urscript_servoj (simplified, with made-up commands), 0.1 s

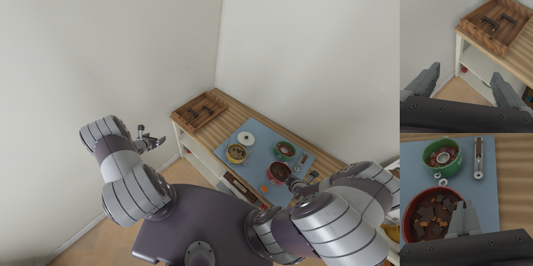R joints 47 7 78 90 151 41 3, 368 -414 912, 66 -24 -71, -34 -94 0, 4. L joints 53 -13 86 90 -65 -42 -160, 380 388 987, 78 3 -62, 3 -100 -1, 94. Torso joints 782. Base. Camera 12 18 1648, 57 15 -81, 26 -97 0
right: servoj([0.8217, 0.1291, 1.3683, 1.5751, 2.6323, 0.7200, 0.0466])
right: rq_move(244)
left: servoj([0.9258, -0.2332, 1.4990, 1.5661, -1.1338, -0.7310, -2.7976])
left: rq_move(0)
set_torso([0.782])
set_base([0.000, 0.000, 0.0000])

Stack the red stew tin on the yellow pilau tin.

right: servoj([0.8340, 0.0142, 1.2815, 1.7277, 2.4025, 0.6969, 0.1166])
right: rq_move(255)
left: servoj([0.9273, -0.2314, 1.4990, 1.5650, -1.1355, -0.7322, -2.7975])
set_base([0.000, 0.000, 0.0005])
